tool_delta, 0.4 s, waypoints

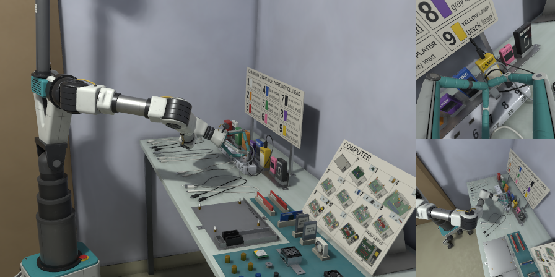R 211 723 2015, 91 40 -3, -36 78 -51, 2, tips 0 0 167, 10 6 167, -8 5 167. Base. Camera 796, 0 31 95, 100 -1 0

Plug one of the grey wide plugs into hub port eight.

R498504502500500500498t500504498i496498498m503498498 B500500500
